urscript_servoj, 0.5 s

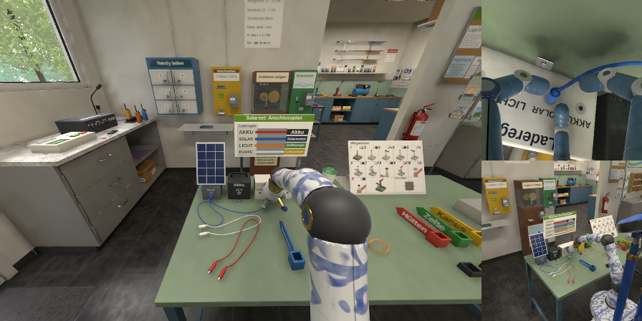R joints 2 23 2 94 -2 29 -82, 668 0 803, 55 0 -83, 10 99 7, 34, tips 0 -23 132, 26 14 133, -20 11 133. Torso joints 273. Base. Camera 32 150 1328, 90 -1 -45, -1 -100 0
servoj([0.0297, 0.4017, 0.0378, 1.6451, -0.0265, 0.5089, -1.4321])
rq_move(194)
set_thumb([0.000, -0.023, 0.132])
set_index([0.026, 0.014, 0.133])
set_middle([-0.020, 0.011, 0.133])
set_torso([0.273])
set_base([0.000, 0.000, 0.0000])

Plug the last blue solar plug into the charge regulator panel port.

servoj([0.0315, 0.3761, 0.0392, 1.6838, -0.0264, 0.4977, -1.4320])
rq_move(201)
set_thumb([0.000, -0.023, 0.133])
set_index([0.020, 0.012, 0.133])
set_middle([-0.020, 0.012, 0.133])
set_base([0.000, 0.000, -0.0001])
